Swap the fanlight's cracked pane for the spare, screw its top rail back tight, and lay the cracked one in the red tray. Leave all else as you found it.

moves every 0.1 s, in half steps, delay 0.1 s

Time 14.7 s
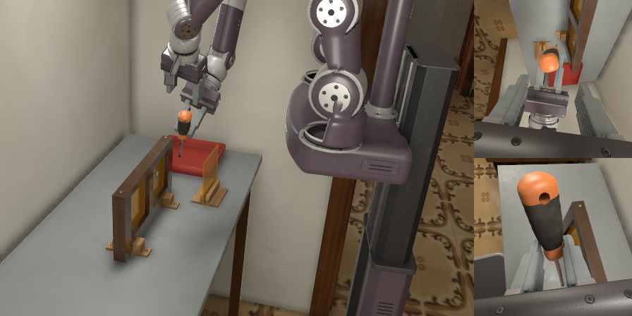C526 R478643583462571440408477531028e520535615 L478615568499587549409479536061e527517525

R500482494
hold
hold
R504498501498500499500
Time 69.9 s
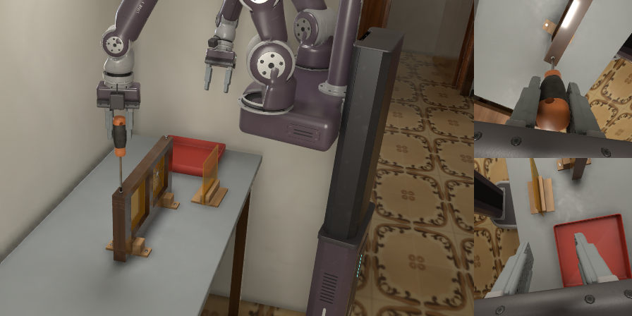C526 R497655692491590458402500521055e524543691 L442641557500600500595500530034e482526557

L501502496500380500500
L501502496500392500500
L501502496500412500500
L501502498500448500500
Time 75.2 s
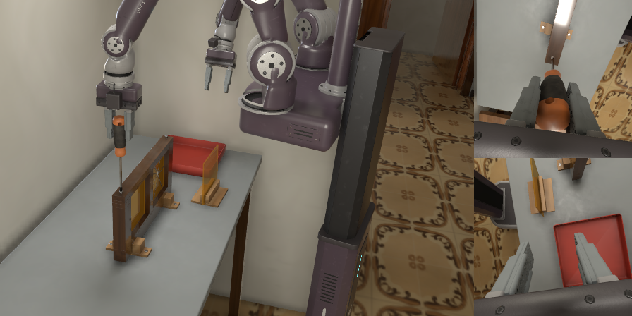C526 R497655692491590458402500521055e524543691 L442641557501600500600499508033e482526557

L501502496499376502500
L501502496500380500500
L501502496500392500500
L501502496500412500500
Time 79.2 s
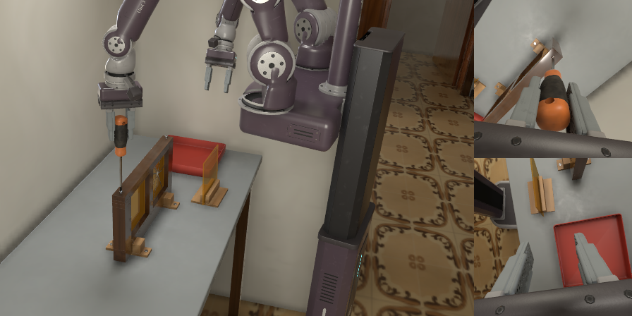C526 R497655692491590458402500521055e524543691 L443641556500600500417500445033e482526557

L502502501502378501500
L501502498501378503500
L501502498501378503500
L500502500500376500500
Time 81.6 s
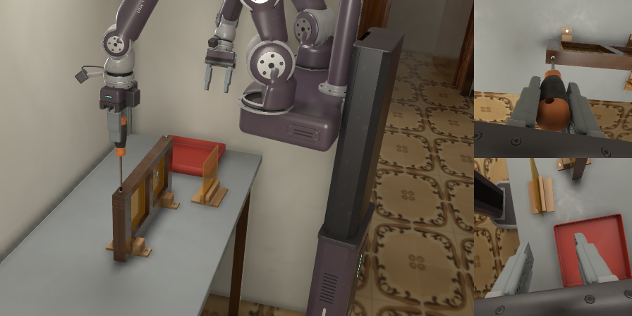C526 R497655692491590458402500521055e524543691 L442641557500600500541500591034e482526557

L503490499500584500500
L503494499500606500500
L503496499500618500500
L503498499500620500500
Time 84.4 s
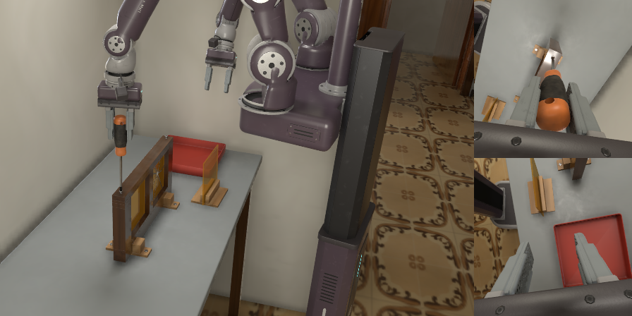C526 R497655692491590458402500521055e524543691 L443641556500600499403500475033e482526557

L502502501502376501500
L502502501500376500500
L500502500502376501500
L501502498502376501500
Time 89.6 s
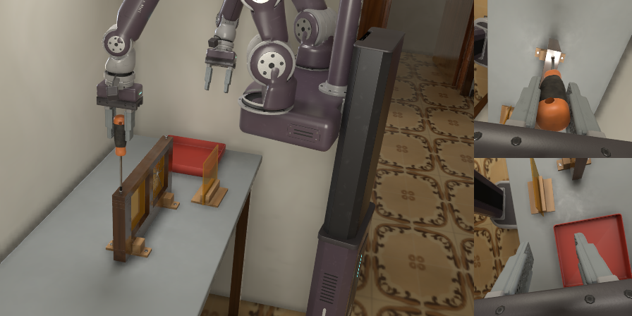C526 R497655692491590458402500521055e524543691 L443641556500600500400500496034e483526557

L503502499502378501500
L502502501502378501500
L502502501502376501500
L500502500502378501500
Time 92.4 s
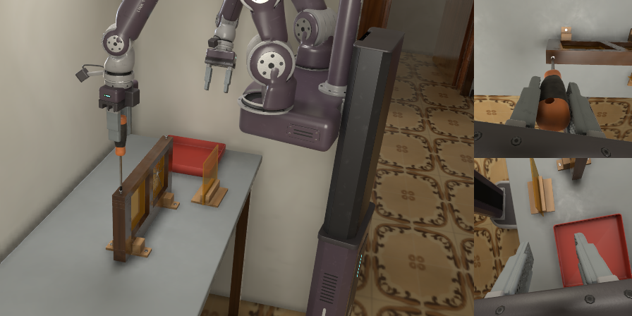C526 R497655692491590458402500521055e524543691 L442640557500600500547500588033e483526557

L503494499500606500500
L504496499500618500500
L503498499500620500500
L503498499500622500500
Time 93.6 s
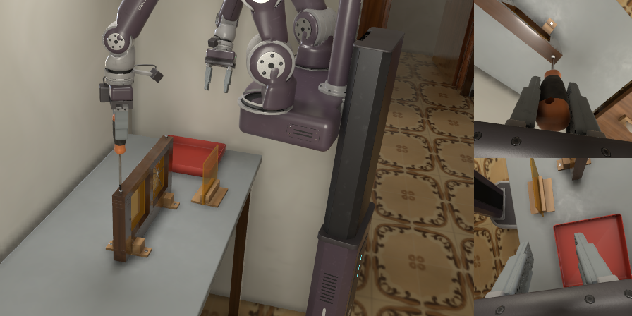C526 R497655692491590458402500521055e524543691 L443639557500600500508500400033e484525557

L503498499498620499500
L503498497498620499500
L501498496500620500500
L501500498500620500500
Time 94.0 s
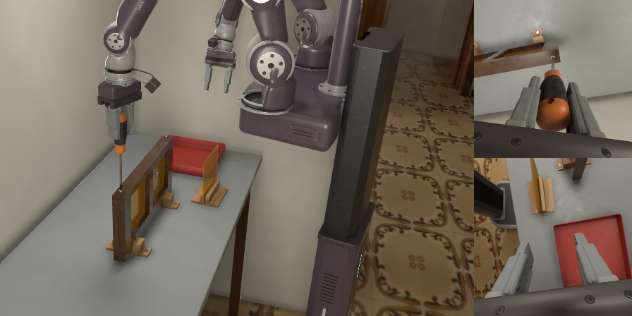C526 R497655692491590458402500521055e524543691 L443639556501600500428500430033e483525557

L501498498499622502500
L501498498500622500500
L501498498500618500500
L501502498500606500500
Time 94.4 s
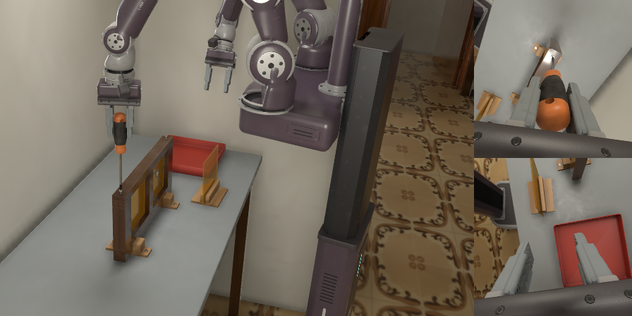C526 R497655692491590458402500521055e524543691 L442639556500600500402500520033e483525557

L503504499500582500500
L503506499500526500500
L503506499502468501500
L503504499502422501500
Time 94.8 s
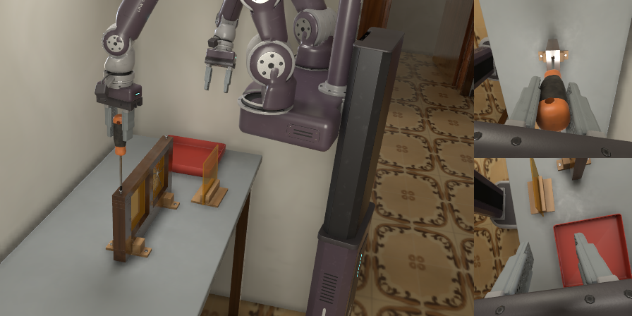C526 R497655692491590458402500521055e524543691 L443641556500600500406500533033e483526556

L503502499500396500500
L502502501500382500500
L502502501500380500500
L503502499502380501500
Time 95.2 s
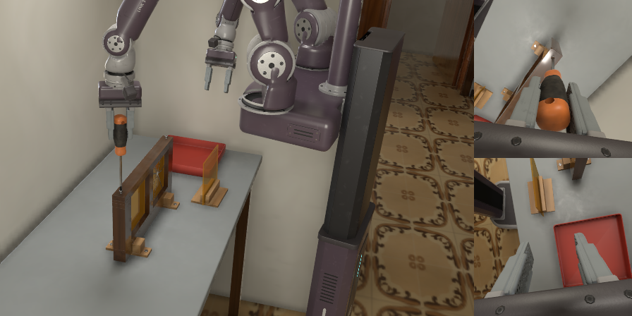C526 R497655692491590458402500521055e524543691 L443641557500600499410500456033e482526557

L503502499501378503500
L502502501501380503500
L500502500500380500500
L500502500502380501500
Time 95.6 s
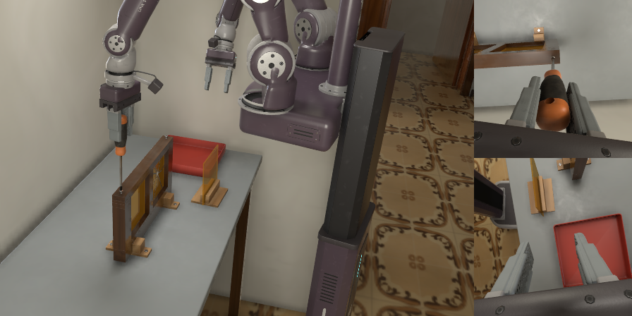C526 R497655692491590458402500521055e524543691 L443641557501600499476500403033e483526557

L501502498501380503500
L501502498499380502500
L501502498499378502500
L499502497499378502500
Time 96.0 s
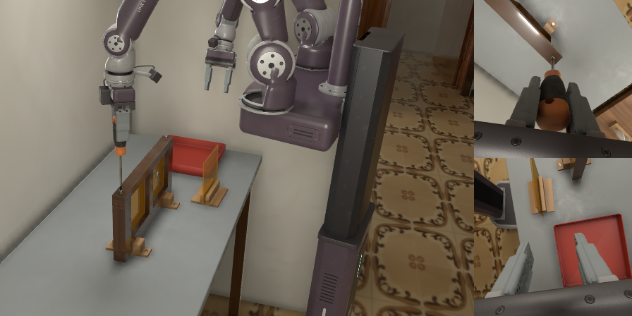C526 R497655692491590458402500521055e524543691 L443640557500600500567500426033e483526557

L499502497500378500500
L499502497500380500500
L501502496499380502500
L501502496499380502500
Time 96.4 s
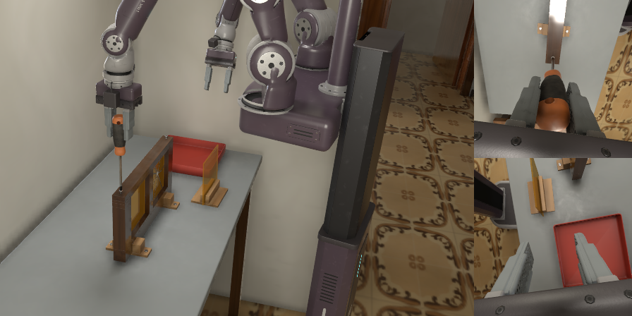C526 R497655692491590458402500521055e524543691 L442640557500600500600500503033e482526557

L501502496499380502500
L501502498500378500500
L501502496500380500500
L501502496500394500500
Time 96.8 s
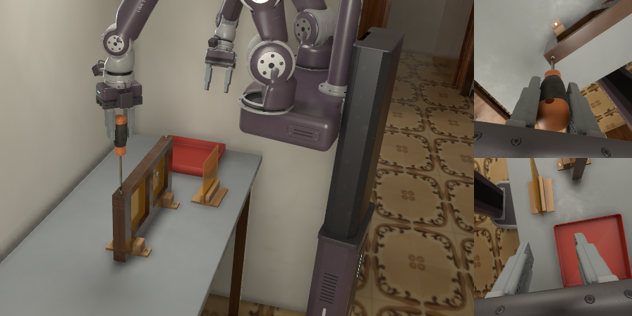C526 R497655692491590458402500521055e524543691 L442640557500600500564500577033e482526557

L503502497500414500500
L503502499500450500500
L503502499500480500500
hold
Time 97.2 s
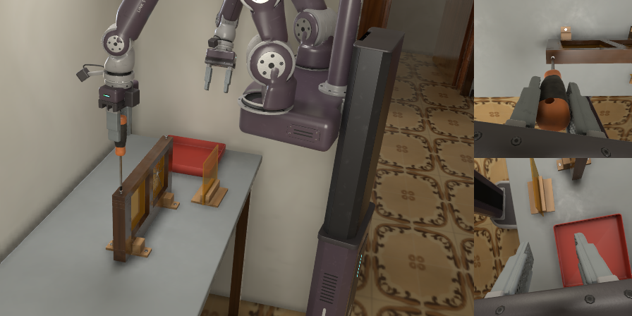C526 R497655692491590458402500521055e524543691 L442640557500600500538500593033e483526556

hold
L503482499
R501498496 L501462496500500500500
R496496488 L499462491499504504500
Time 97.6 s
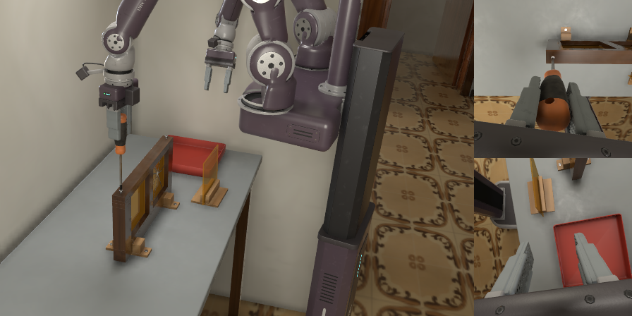C526 R497655692491590458402500521055e524543691 L442637557500600500538500593033e485524556

R490492475 L496474482497510509500
R477488456 L490476463493520521500
R466484435500500500503 L481472445489530530500
R456480415 L476472434487536536500
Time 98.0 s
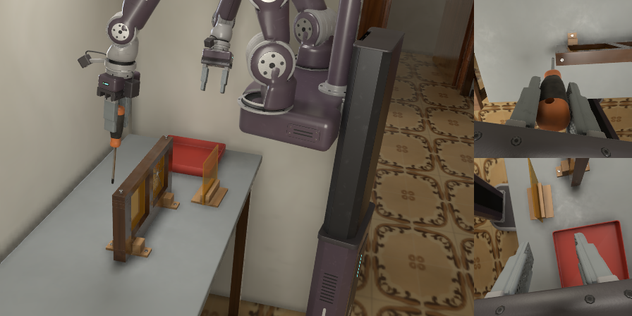C526 R492653684491591458402500521057e521540685 L440632550486599497549510586033e491520554

R449478404 L477476433485536537500
R446476399 L483482445486528529500
R446476401499500502500 L491486465490518518500
R446476401 L497492484493510508500
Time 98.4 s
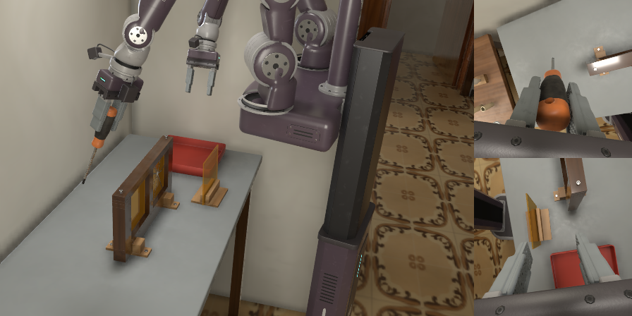C526 R481649663492591459402500521058e515536671 L436628539465593493562529573033e497518551

R446476401
R446476401
R446476401
R446476401
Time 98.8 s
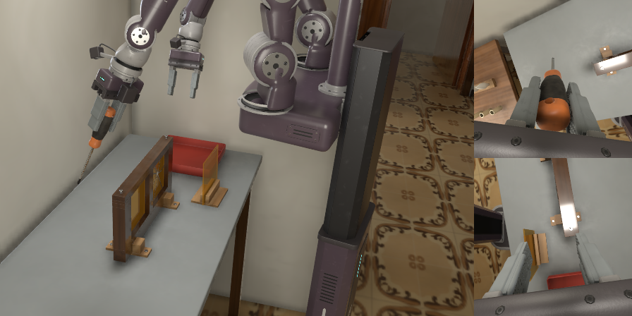C526 R469644643492591459402500521058e510534657 L435628538464593492563531571033e497518551

R448476401 L503498499502500501500
R451478411
R459480424
R472486448
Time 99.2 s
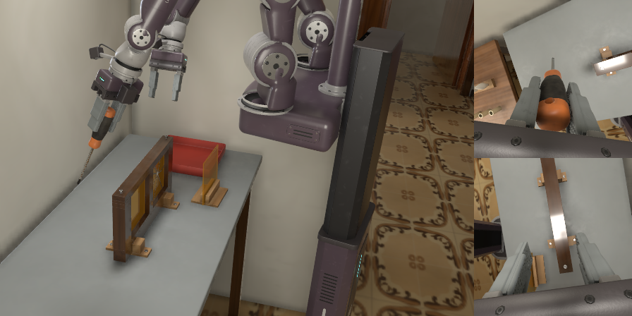C526 R458640624492591459402501521058e507534646 L435628538464593493563530572033e497518550

R482490468
R493494485
hold
hold
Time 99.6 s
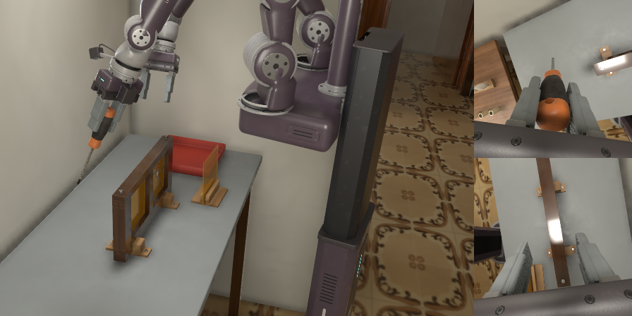C526 R456639619491591459402500521058e506534643 L435628538464593493563530572033e497518550

hold
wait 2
R503498503 L505498504
R505498504 L504496506
R505498504
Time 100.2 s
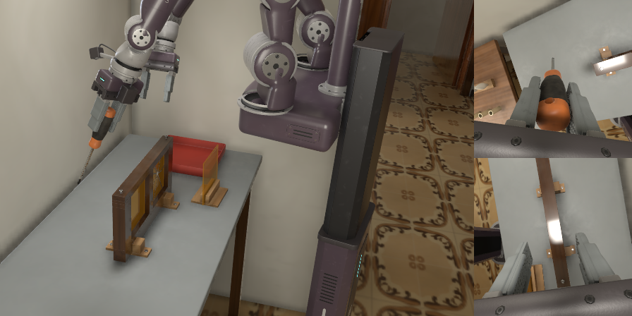C526 R456639619491591459402500521058e506534643 L435628538464593493563530572033e497518550

hold
L504498501
hold
R503506499
R501520492
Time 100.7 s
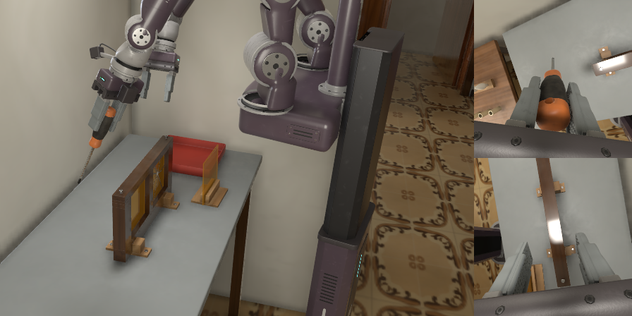C526 R456639619491591459402500521058e506535643 L435628538464593493563530572033e497518551

R500542483
R499564472
R498580463500498500497
R497588459
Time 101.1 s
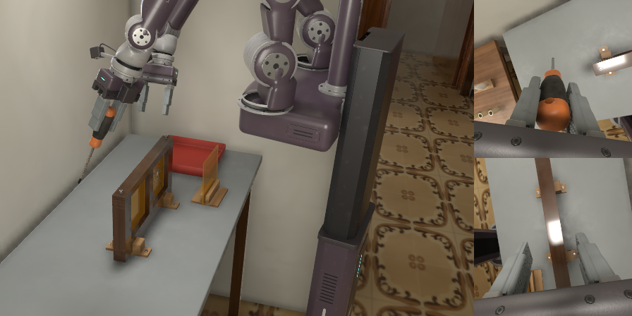C526 R455652614492591459402501520055e500544640 L435628538464593493563530572033e497518551

R497590459499500502500
R499588461
R499580466
R498568470
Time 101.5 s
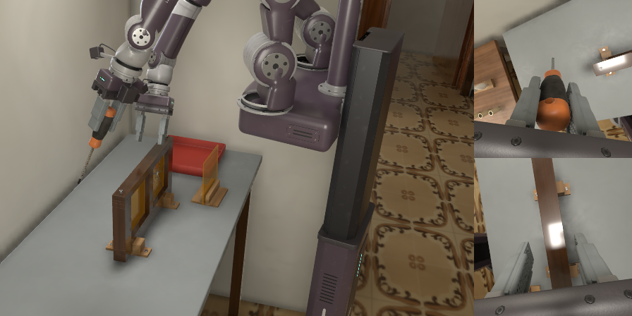C526 R454671606492591459402501520055e494559634 L435628538464593493563530572033e497518551

R498554476499502502497
R498542480
R498530487
R501520492
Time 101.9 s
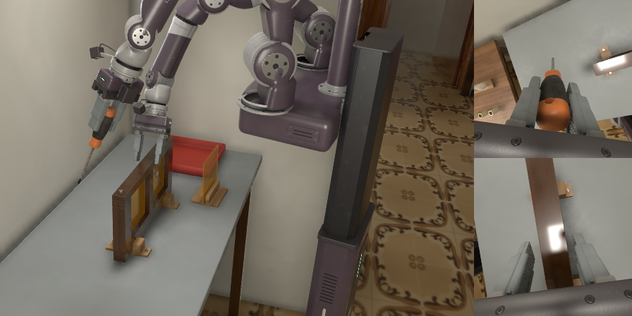C526 R453681601492591459402500521052e492568631 L435628538464593493563530572033e497518551

R502510494
hold
hold
R501498503
hold
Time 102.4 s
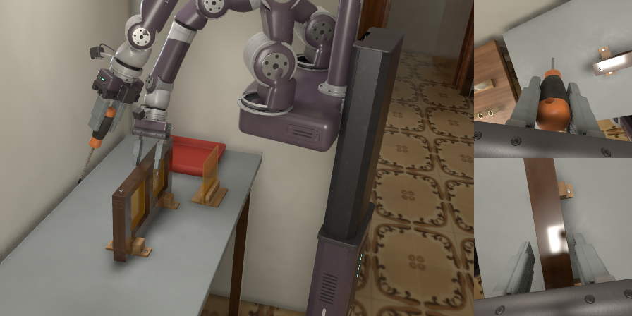C526 R453682600491591458402500521052e491569631 L435628538464593493563530572033e497518551

R502498501500500500460
R502498501500500500460
R504498501500498500463
hold
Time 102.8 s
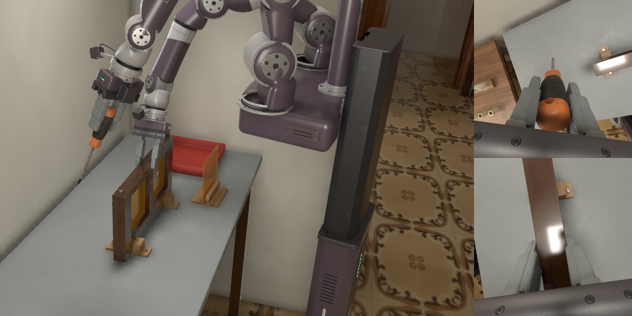C526 R453682600491591458402500520034e491570631 L435628538464593493563530572033e497518551

R502498501500500500500
hold
hold
R504488501
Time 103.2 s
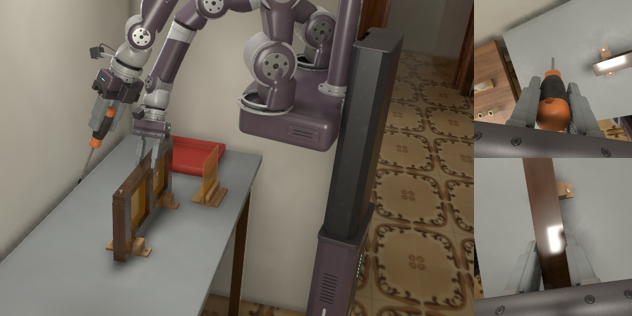C526 R453682600492591458402500520034e491570631 L435628538464593493563530572033e497518551

R504478501
R502474501
R504474501
R502482501
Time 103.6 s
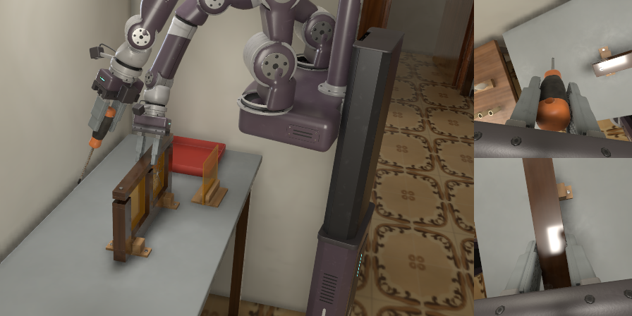C526 R453677600491591459402500521034e492566631 L435628538464593493563530572033e497518551

hold
hold
R504496501
hold
hold
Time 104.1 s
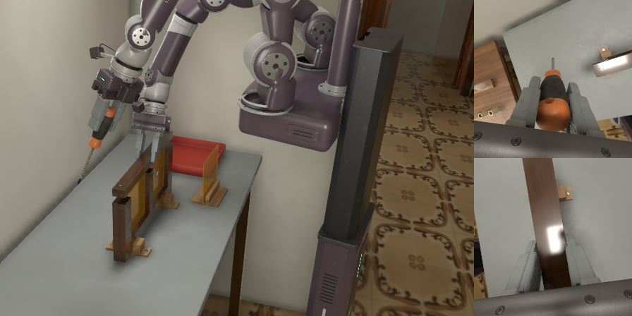C526 R453677600492591459402500520034e492565631 L435628538464593493563530572033e497518551

R508492496
R513484488
R528480469
R546482453
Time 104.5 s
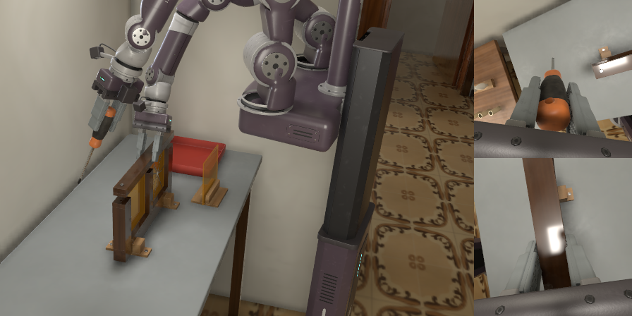C526 R454675598491591459402500521034e494562629 L435628539464593493563530572033e497518551

R564486433
R575494420
R571510423
R561528434
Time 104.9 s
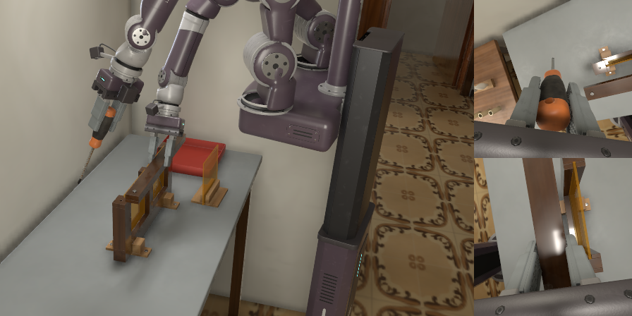C526 R467674584491591459402500521034e501560617 L435628538464593493563530572033e497518551

R541556455e509548461
R526582475
R514602490
R504610499
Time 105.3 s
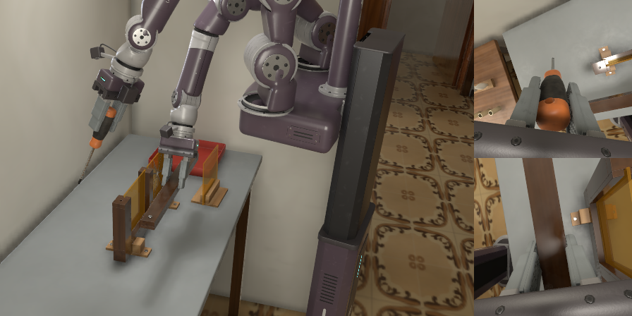C526 R474688575492591459402500520034e502574611 L435628538464593493563530572033e498518551

R503616503
R503614503
R503602503
R501586503
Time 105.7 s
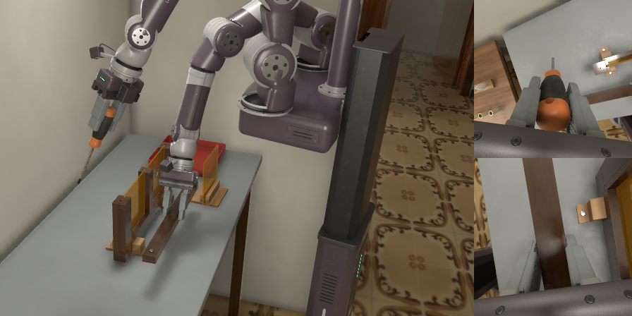C526 R475712575492591459402501520034e501597610 L435628538464593493563530572033e498518551

R499564502
R499548502
R501534503
R501526503
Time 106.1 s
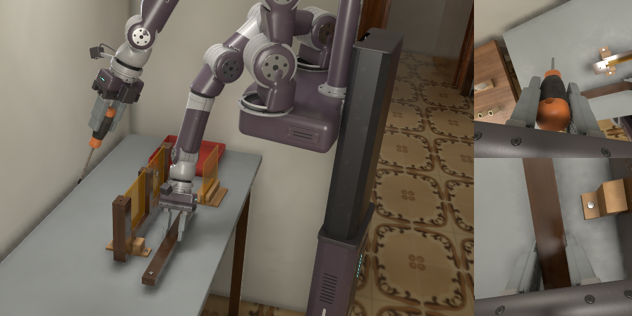C526 R475726575492591459402500520034e502609611 L435628538464593493563530572033e498518551

R501516503
R501508503
hold
hold
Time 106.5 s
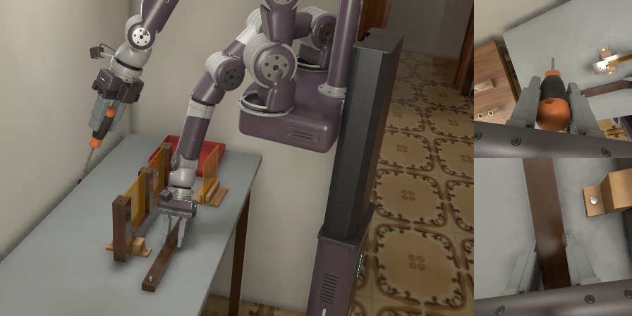C526 R474728575491591458402500521034e503612611 L435628538464593493563530572033e498518551

hold
R502502501500500500520
hold
hold
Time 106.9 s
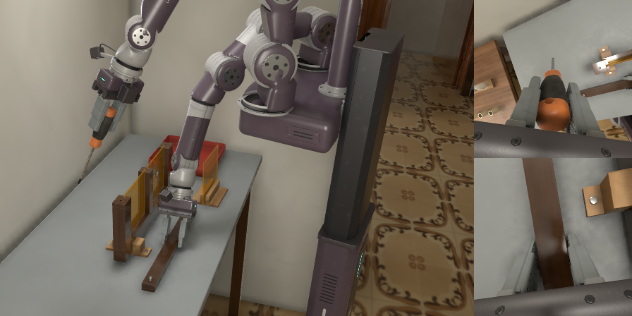C526 R474729575491591458402500521054e503612611 L435628538464593493563530572033e498519551

hold
R504492501
R504478501
R502454501
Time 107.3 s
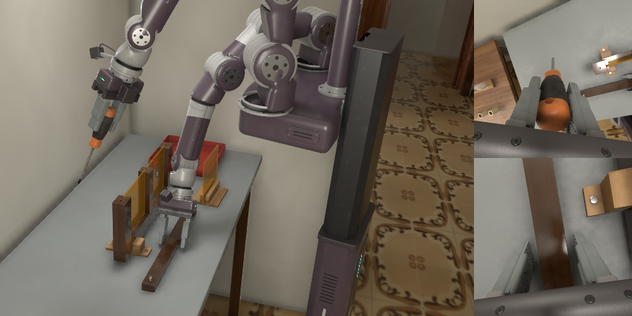C526 R474727575491591458402500521054e502611611 L435628538464593493563530572033e498519551

R502426501
R502402501
R502384501
R504376501
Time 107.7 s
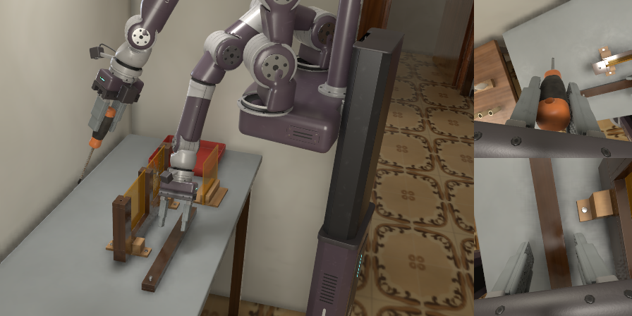C526 R474708575491590458402499521054e502591611 L435628538464593493563530572033e498519551

R504374499
R504376499
R503374499
R504374501
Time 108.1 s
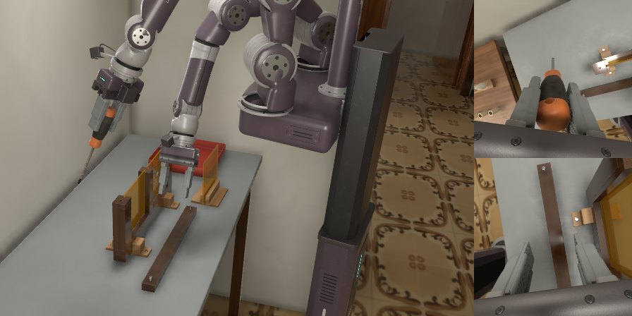C526 R474682575491590458402499521054e504566612 L435628538464593493563530572033e498519551

R504374501
R502378505
R500388513
R493406532501500498496
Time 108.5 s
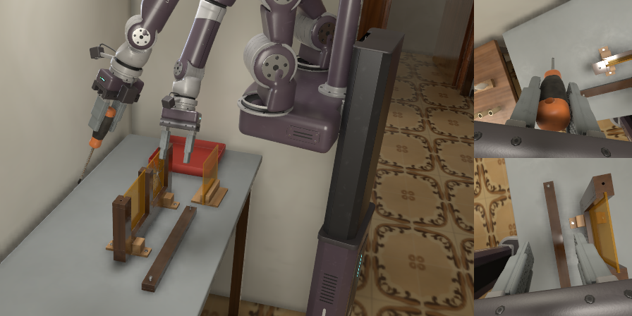C526 R474655576491590458402500521054e509544615 L435628538464593493563530572033e498519551

R483432555
R472460581500498500495
R464482604
R459494617501500498495
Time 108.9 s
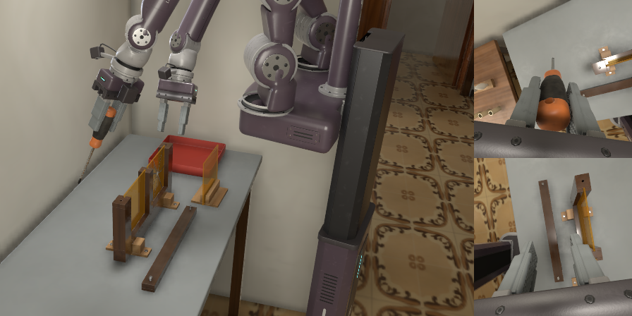C526 R468647591491590458402500520044e509537626 L435628538464593493563530572033e498519551

R458500619
R462506614502500501496
R466518603
R473532582
